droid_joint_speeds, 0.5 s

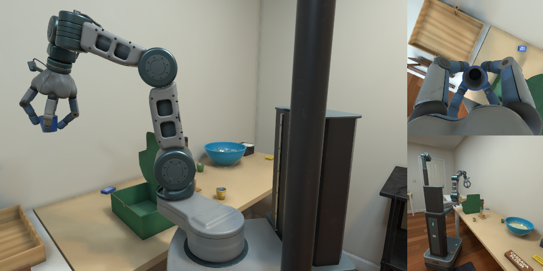R joints 54 -56 -1 77 54 77 107, 534 -232 404, 35 -17 -92, -89 -36 -28, 41, tips 0 -30 156, 30 0 157, 0 30 157, -30 0 157. Torso joints 577. Base. Camera 153 524 504, -10 -97 -20, -99 11 0

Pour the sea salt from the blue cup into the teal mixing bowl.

[-0.02, 0.03, 0.01, -0.01, 0.01, 0.00, -0.01, 0.84, 0.000, 0.000, 0.000, 0.000, 0.000, 0.000, 0.000, 0.000, 0.000, 0.000, 0.000, 0.000, 0.000, -0.001, 0.000, -0.001]
